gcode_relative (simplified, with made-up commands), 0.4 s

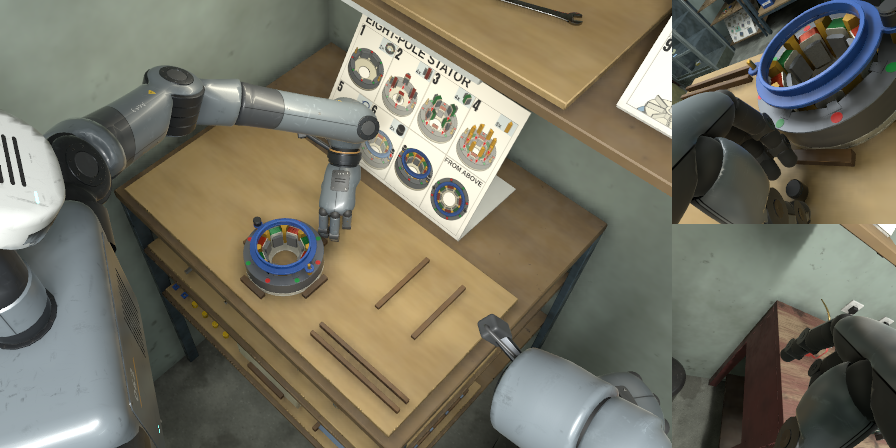R 554 -242 495, 0 0 -100, 100 0 0, 71, tips 17 -13 122, 29 105 124, 6 44 75, -13 40 67. L 480 386 43, -1 -1 -100, 43 90 -1, 29, tips 17 -24 124, 26 -70 125, 6 -70 125, -13 -40 66. Base. Camera 241 -393 1200, 17 55 -82, 95 -31 -1

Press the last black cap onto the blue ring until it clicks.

T2 G91 G1 X-0.6 Y0.1 Z-9.3 A0.1 B-0.1 C0.1 S14.3
T2 M100 (thumb) 0.1 -6.2 0.0
T2 M100 (index) -0.7 6.5 0.3
T2 M100 (middle) 0.0 6.5 0.0
